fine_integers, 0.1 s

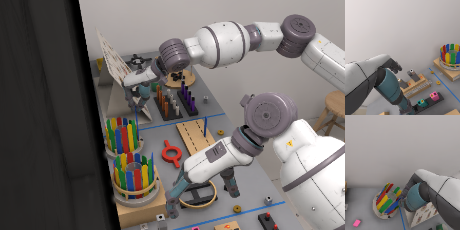R 905 -616 195, 8 -4 -100, 83 -55 9, 0, tips 21 48 153, 26 65 155, 9 55 79. L 858 -54 331, 0 0 -100, -100 0 0, 119, tips 22 14 152, 30 -130 154, 6 -130 154. Base. Camera 1068 451 975, -21 -77 -61, -96 27 -1
90484,-61618,19457,27021,14448,830,0,2118,4826,15280,2564,6472,15510,883,5500,7882,85791,-5364,33093,22225,-22200,-2,11900,2154,1356,15193,2991,-12962,15359,582,-13015,15447,0,0,0

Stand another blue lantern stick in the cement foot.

90384,-61628,18257,27026,14446,822,0,2307,5997,14853,2727,5304,15097,883,5502,7872,85815,-5361,33052,22225,-22200,-5,11900,2154,1356,15193,2991,-12962,15359,582,-13015,15447,3,14,0
